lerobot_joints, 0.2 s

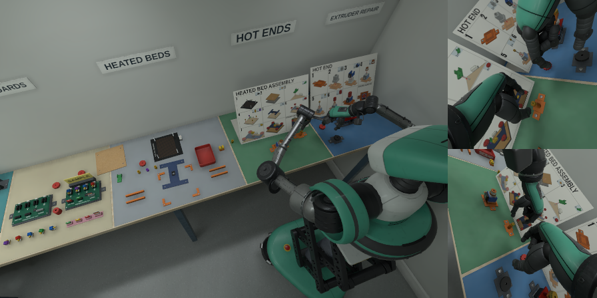R joints 45 53 -37 120 64 -74 9, 471 -146 127, 0 0 -100, 77 64 0, 29, tips 15 16 125, 15 77 125, 6 44 74, -10 40 66, -22 39 59. L joints 61 18 -56 90 48 -72 11, 544 -45 90, 0 0 -100, -71 70 0, 19, tips 15 -23 124, 15 -71 126, 7 -43 74, -10 -40 66, -21 -39 59. Torso joints 276. Base. Camera -86 590 1061, 54 -15 -83, -31 -95 -3
{"right_j1.pos": 45.5, "right_j2.pos": 53.0, "right_j3.pos": -37.1, "right_j4.pos": 119.8, "right_j5.pos": 63.6, "right_j6.pos": -74.1, "right_j7.pos": 9.4, "right_grip.pos": 30, "right_thumb_x.pos": 14.8, "right_thumb_y.pos": 16.3, "right_thumb_z.pos": 124.7, "right_index_x.pos": 15.3, "right_index_y.pos": 76.9, "right_index_z.pos": 125.4, "right_middle_x.pos": 6.1, "right_middle_y.pos": 43.6, "right_middle_z.pos": 74.3, "right_ring_x.pos": -9.8, "right_ring_y.pos": 40.2, "right_ring_z.pos": 66.3, "right_little_x.pos": -21.5, "right_little_y.pos": 39.4, "right_little_z.pos": 59.1, "left_j1.pos": 60.7, "left_j2.pos": 17.5, "left_j3.pos": -55.5, "left_j4.pos": 89.5, "left_j5.pos": 47.8, "left_j6.pos": -72.4, "left_j7.pos": 11.0, "left_grip.pos": 20, "left_thumb_x.pos": 14.6, "left_thumb_y.pos": -22.8, "left_thumb_z.pos": 124.4, "left_index_x.pos": 15.1, "left_index_y.pos": -71.4, "left_index_z.pos": 125.6, "left_middle_x.pos": 6.6, "left_middle_y.pos": -43.0, "left_middle_z.pos": 74.4, "left_ring_x.pos": -9.5, "left_ring_y.pos": -40.3, "left_ring_z.pos": 65.8, "left_little_x.pos": -20.9, "left_little_y.pos": -39.4, "left_little_z.pos": 59.2, "t1.pos": 276.1, "forward.pos": 0.0, "left.pos": 0.0, "turn_left.pos": 0.0}

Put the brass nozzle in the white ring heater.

{"right_j1.pos": 45.5, "right_j2.pos": 53.0, "right_j3.pos": -37.0, "right_j4.pos": 119.8, "right_j5.pos": 63.6, "right_j6.pos": -74.2, "right_j7.pos": 9.4, "right_grip.pos": 30, "right_thumb_x.pos": 14.9, "right_thumb_y.pos": 16.0, "right_thumb_z.pos": 124.7, "right_index_x.pos": 14.4, "right_index_y.pos": 76.9, "right_index_z.pos": 125.3, "right_middle_x.pos": 6.5, "right_middle_y.pos": 43.4, "right_middle_z.pos": 74.3, "right_ring_x.pos": -9.8, "right_ring_y.pos": 40.2, "right_ring_z.pos": 66.4, "right_little_x.pos": -21.8, "right_little_y.pos": 39.7, "right_little_z.pos": 58.5, "left_j1.pos": 59.9, "left_j2.pos": 17.7, "left_j3.pos": -56.2, "left_j4.pos": 89.0, "left_j5.pos": 47.2, "left_j6.pos": -71.1, "left_j7.pos": 10.9, "left_grip.pos": 13, "left_thumb_x.pos": 15.1, "left_thumb_y.pos": -30.0, "left_thumb_z.pos": 122.9, "left_index_x.pos": 15.6, "left_index_y.pos": -64.2, "left_index_z.pos": 124.2, "left_middle_x.pos": 6.6, "left_middle_y.pos": -43.5, "left_middle_z.pos": 72.9, "left_ring_x.pos": -9.5, "left_ring_y.pos": -40.4, "left_ring_z.pos": 64.9, "left_little_x.pos": -21.5, "left_little_y.pos": -39.5, "left_little_z.pos": 58.7, "t1.pos": 275.7, "forward.pos": 0.0, "left.pos": 0.0, "turn_left.pos": 0.0}
